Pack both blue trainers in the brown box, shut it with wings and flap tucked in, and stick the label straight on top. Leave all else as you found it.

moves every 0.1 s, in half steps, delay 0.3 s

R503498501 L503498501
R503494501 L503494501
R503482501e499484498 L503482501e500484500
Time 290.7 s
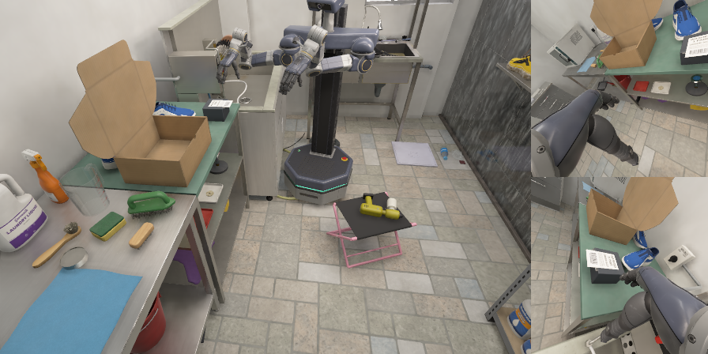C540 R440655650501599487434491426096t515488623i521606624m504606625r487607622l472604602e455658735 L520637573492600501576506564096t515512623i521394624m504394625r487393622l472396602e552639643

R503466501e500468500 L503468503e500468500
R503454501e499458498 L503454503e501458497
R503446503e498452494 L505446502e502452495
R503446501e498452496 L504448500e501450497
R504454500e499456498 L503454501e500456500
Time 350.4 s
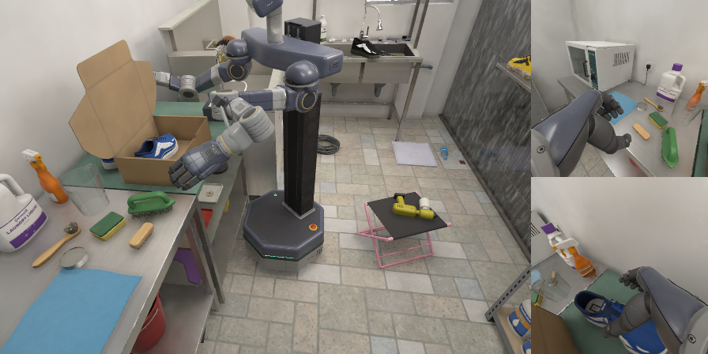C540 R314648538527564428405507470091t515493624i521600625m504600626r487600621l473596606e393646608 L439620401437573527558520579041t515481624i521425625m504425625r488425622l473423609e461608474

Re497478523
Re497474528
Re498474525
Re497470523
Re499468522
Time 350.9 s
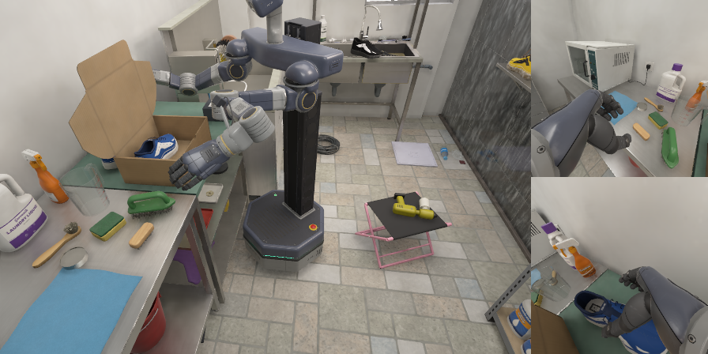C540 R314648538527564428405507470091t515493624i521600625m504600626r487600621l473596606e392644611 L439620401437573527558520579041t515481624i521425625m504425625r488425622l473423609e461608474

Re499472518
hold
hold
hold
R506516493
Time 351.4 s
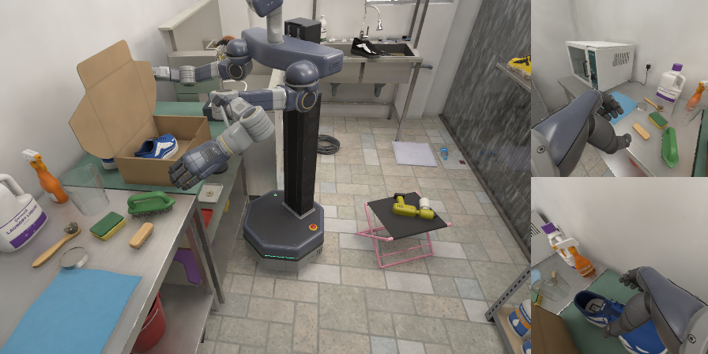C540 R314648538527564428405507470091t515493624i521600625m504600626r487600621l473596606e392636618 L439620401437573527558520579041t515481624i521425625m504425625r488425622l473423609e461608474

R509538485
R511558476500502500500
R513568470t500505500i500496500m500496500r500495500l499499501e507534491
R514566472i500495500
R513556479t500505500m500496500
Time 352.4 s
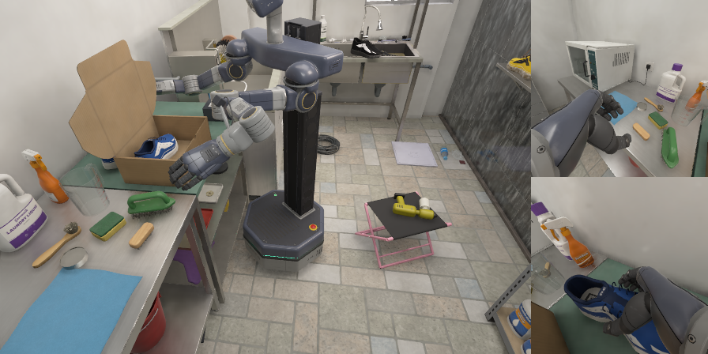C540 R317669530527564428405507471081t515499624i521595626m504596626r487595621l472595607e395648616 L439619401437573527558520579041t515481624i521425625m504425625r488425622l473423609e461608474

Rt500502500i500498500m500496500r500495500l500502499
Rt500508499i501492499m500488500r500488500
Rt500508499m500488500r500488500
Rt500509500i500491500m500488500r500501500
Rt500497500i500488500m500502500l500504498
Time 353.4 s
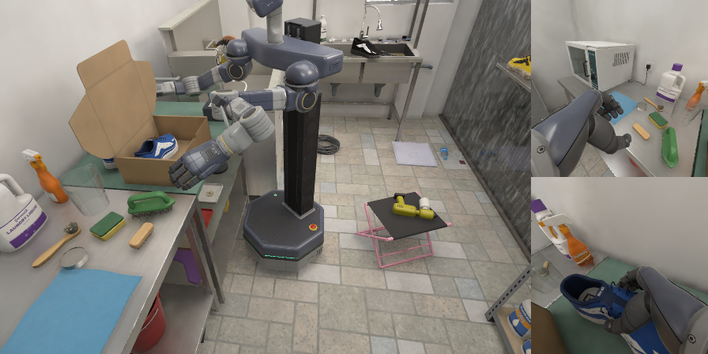C540 R317671530526564428405507471066t515503624i521579626m504587626r487592621l472601604e396649615 L439619401437573527558520579041t515481624i521425625m504425625r488425622l473423609e461608474

Ri500482497m501487498l500499500
Rm501486498r500495500l500499501
hold
Rt501532494m500487498l499501499
hold
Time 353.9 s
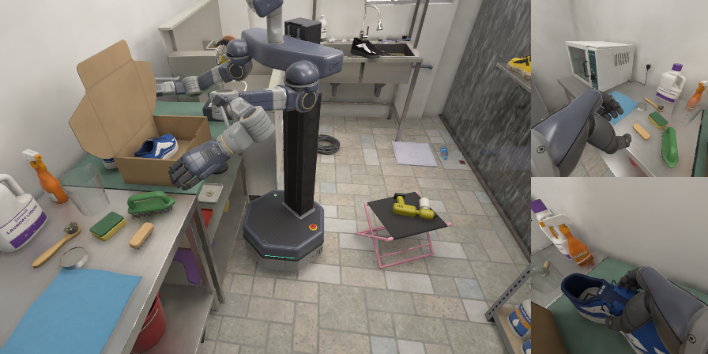C540 R317671530526564428405507471059t516509625i521582625m504586625r488590621l473602604e395649615 L439619401437573527558520579041t515481624i521425625m504425625r488425622l473423609e461608474

R503494503
R502480510l500489505
R499466522500502500500l501483507
R494462553500506500500e504482529
R490470583500510500500e512488543
R491480602500516500500r500496500l501497501e523498553
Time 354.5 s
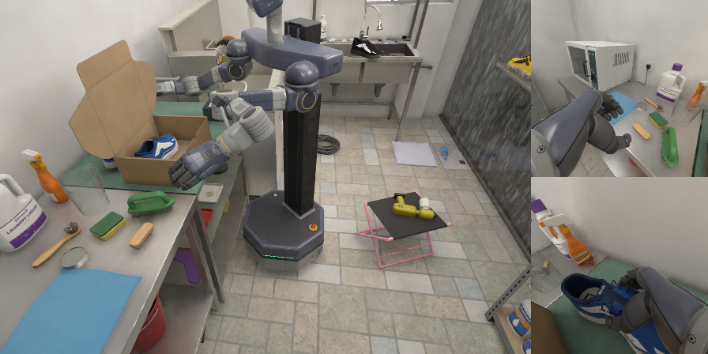C540 R317670530527564428405507471059t516510624i521581625m504586625r487589621l472601604e395648616 L439620401437573527558520579041t515481624i521425625m504425625r488425622l473423609e461608474

R496484602500520500500e530504555
R498476577500526500500e528498549
R495468545500528500500
R484474518500524500500t498532494r501496500
R472486501500516500500
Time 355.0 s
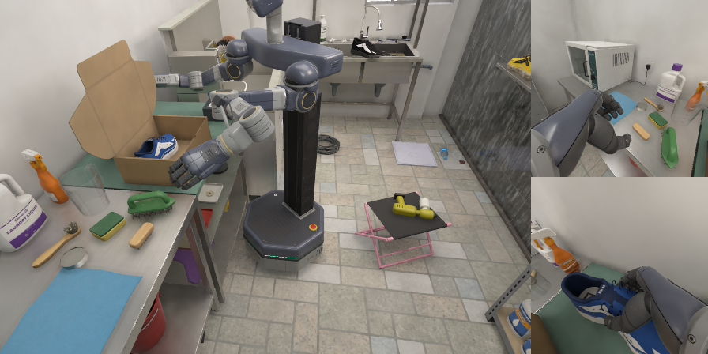C540 R314663552517564425402507483059t517509625i521581625m504585625r487588622l472590609e401647629 L439619401437573527558520579041t515481624i521425625m504425625r488425622l473423609e461608474

R479496496
R493498499500502500500
R503496501
hold
hold
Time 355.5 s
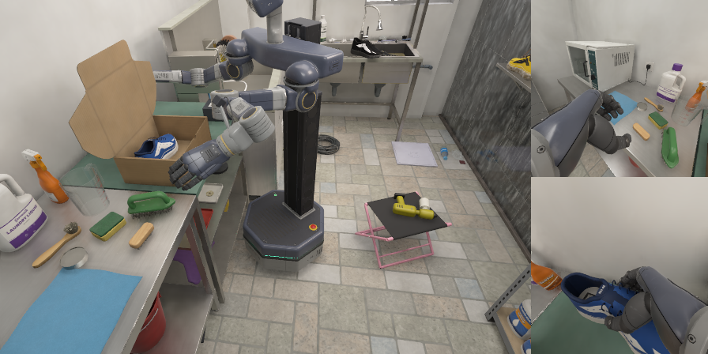C540 R308659558504564423400507501059t517509624i521581625m504585625r488588622l472590609e401644632 L439620401437573527558520579041t515481624i521425625m504425625r488425622l473423609e461608474

hold
R502494499t497533494r500496500l501498501 L502498499
R502486499e497486499 L504488498e500490500
R504472500e497472499 L504474500e500476500
R504460500l502498500e499464498 L504464500e499466498
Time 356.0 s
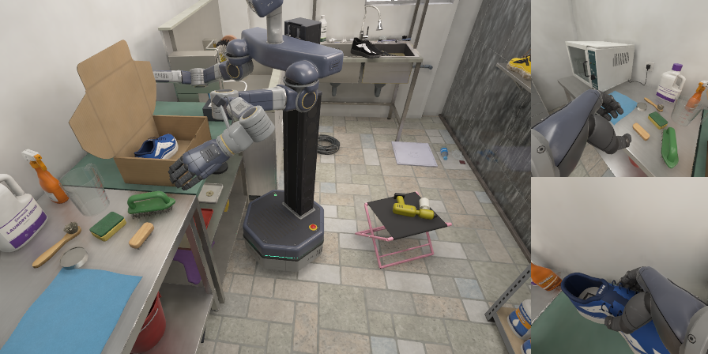C540 R308659558503564423400507501059t517509624i521581625m504585625r488588622l472590609e401644632 L439619401437573527558520579041t515481624i521425625m504425625r488425622l473423609e461608474

R504450500l502500500e497458497 L504456500e501462497
R504448500l501498501e497458497 L504452500e501460497
R504452500e497458497 L504456500e501462497
R502458499t499532494l499501500e498460496 L504460500e499462498
R502458499e498460496 L504462500e500462500
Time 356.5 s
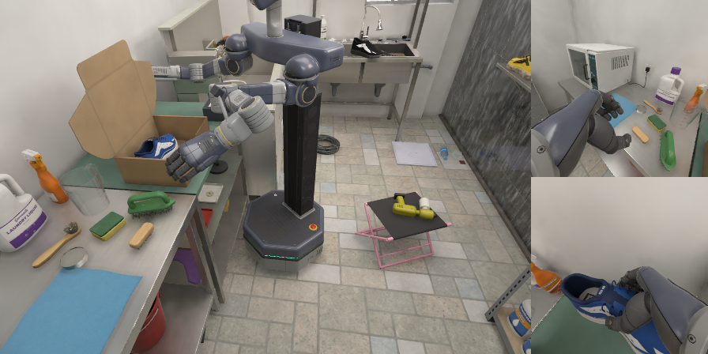C540 R308651558503564423400507501059t515509624i521581625m504585625r487589622l473592608e401637632 L439612401437573527558520579041t515481624i521425625m504425625r488425622l473423609e461600474

R504456500e498460496 L504460498e500462500
R504454500e498458496 L504458498e499460498
R504454500e498456496 L504458500e500458500
R504454500e497456497 L504456500e500458500
R504458500e497458497 L503458501e500462500
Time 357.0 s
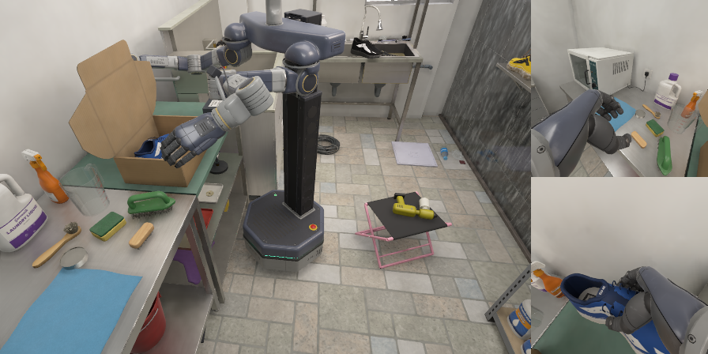C540 R308640558504564423400507501059t515509624i521581625m504585626r487589622l473594607e401626632 L439600401437573527558520579041t515481624i521425625m504425625r488425622l473423609e461589474

R503456501e497458497 L504458500e499462498
R502456499t500532494e498460496 L504462500e500462500
R504458498e498462496 L504462498e499464498
R504460500e498460496 L504462498e499464498
R504458500e498458496 L504460500e500460500
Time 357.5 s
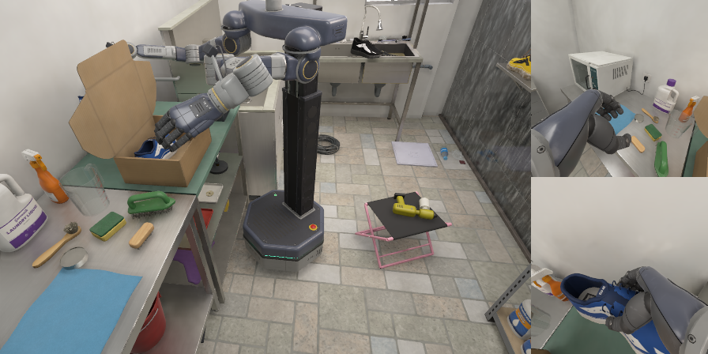C540 R308628558504564423400507501059t515509624i521581625m504585626r487589622l473594607e401614632 L439589401437573527558520579041t515481624i521425625m504425625r488425622l473423609e461578474

R504462500e498460496 L504466500e498462501
R504472500e498470496 L504476500e498472501
L504488500
Rt501532494l498499500
hold
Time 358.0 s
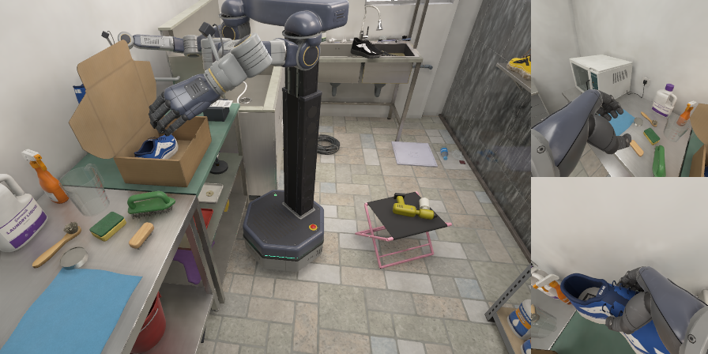C540 R308618558504564423400507501059t515509624i521581625m504585626r487589622l473594607e401603632 L439578401437573527558520579041t515481624i521425625m504425625r488425622l473423609e461567474

hold
Rm501488498l499499501
hold
R504494500 B500503496
Rt499532494l500498501 B499510486
